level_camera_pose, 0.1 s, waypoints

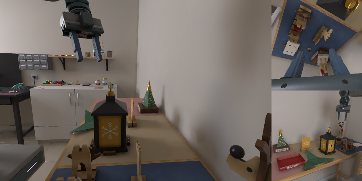R -135 -10 424, 29 91 -30, 75 -2 66, 48. Camera 327, 1 20 98, 100 -3 0
R466497356529591470575498566048

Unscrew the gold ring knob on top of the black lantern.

R473503372507599492582499558048
